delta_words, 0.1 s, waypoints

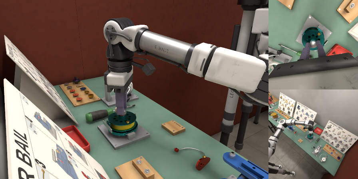R -43 291 555, -1 100 0, -21 0 -98, 24. Base. Camera 377, -1 38 92, 100 2 0

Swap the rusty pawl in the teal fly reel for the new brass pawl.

R ccw 10 open 5 B500499500
